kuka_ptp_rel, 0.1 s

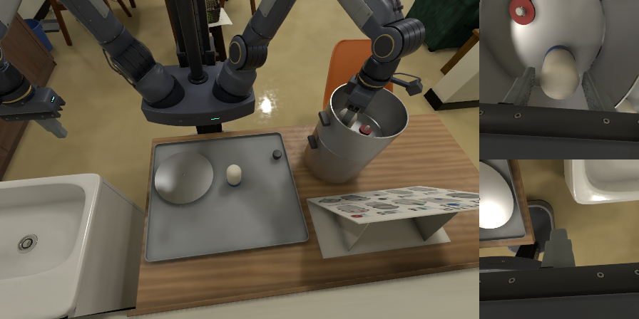R joints -40 7 -48 94 -15 79 -5, 399 -319 290, 0 0 -100, 0 -100 0, 0. L joints 25 10 0 87 -19 76 -153, 393 450 254, 0 0 -100, 75 -66 0, 61. Torso joints 519. Base. Camera 784 89 735, -50 6 -86, 11 99 1

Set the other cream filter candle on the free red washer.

R: GRIP(0.1)
L: PTP_REL {A1 -1.13, A2 -0.75, A3 0.56, A4 -2.56, A5 -0.16, A6 3.67, A7 1.55}
